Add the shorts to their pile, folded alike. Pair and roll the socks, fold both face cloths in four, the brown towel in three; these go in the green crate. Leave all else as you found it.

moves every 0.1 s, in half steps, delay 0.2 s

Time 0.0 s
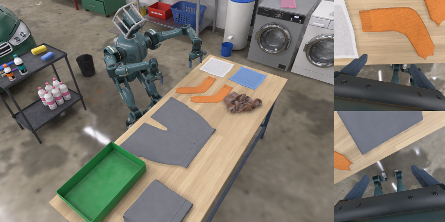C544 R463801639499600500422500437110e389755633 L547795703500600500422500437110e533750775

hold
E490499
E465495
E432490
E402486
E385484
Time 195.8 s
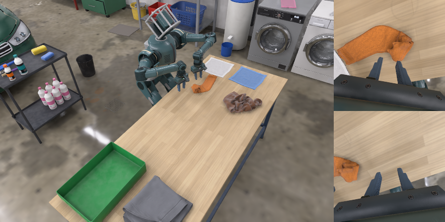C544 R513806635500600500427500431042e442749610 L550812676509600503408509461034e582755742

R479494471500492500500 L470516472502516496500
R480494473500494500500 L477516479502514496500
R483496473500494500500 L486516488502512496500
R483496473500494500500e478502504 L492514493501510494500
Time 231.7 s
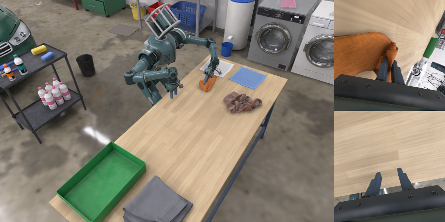C544 R498803612500600500441500419042e423756612 L563827673455566440461425447011e589789782

L501506504
L504506505
L504506505
L505506506
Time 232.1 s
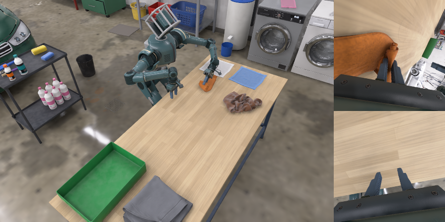C544 R498803612500600500441500419042e423756612 L563828674455565438462424448011e588791783

L506504508
L505504511
L504504509
L504504505
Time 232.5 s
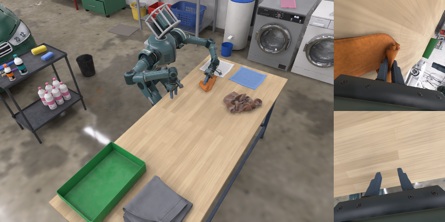C544 R498804612500600500441500419042e423756612 L565829675455565438462424448011e588791784

hold
L500500500
hold
L500500500500500500504
hold
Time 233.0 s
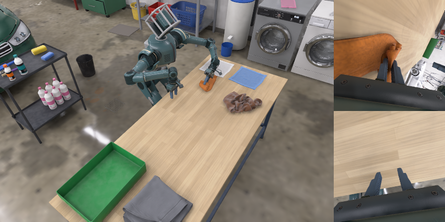C544 R498804612500600500441500419042e423756612 L565830676455565438462424448011e588791785

L501500502
L502498503500500500497
L502498503
L502498503500500500503
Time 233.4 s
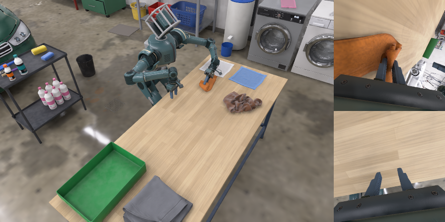C544 R498804612500600500441500419042e423756612 L565830677455565438462424448015e588791785

L502498503500500500504
L504498505
L505496506
L506496508
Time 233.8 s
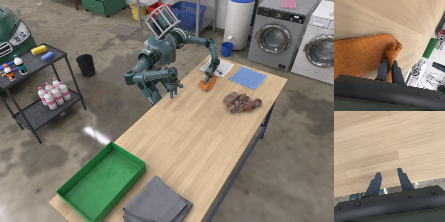C544 R498804612500600500441500419042e423756612 L566829677455565439462424448012e588791786

L507496510
L507496512
L507496512
L509496513
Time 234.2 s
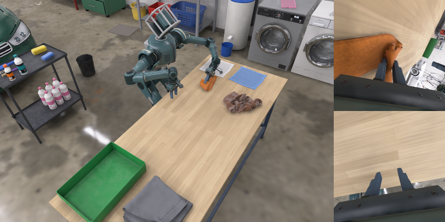C544 R498804612500600500441500419042e423756612 L567828680455565438462424448016e587791789

L509494513500500500504
L508492511503500498500e503484508
L508490511506500495504
L507486510510500493500
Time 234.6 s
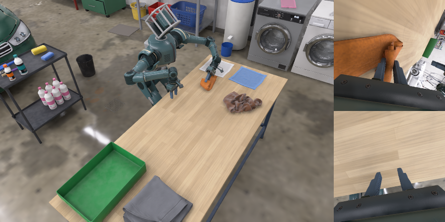C544 R498803612500600500441500419042e423756612 L569827682455565439461424447020e587789791

L505482511513500491505
L506480508515502489500
L505478506515502489504
L505480506515500489500
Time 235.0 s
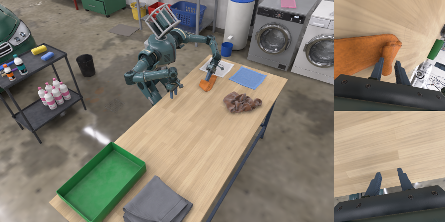C544 R498804612500600500441500419042e423756612 L570824684459572444457431442029e588785791

L504484505516500488506
L501490502519500486500
L499494498524500482505
L498496497527502480500
